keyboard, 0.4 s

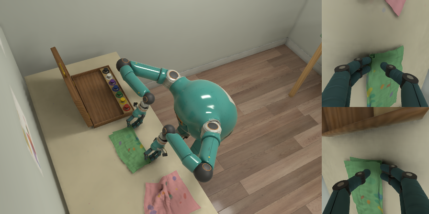R -69 1521 1061, -42 88 -23, 77 48 42, 21, tips 0 -20 146, 12 19 146, -12 18 147. L 47 1520 835, -41 88 -23, -78 -47 -41, 21, tips 0 20 146, 12 -18 147, -12 -18 147. Base. Camera 1554, 6 78 62, 100 -8 0

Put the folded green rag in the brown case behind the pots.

R> d5 r18 w3 L> d5 r17 w3
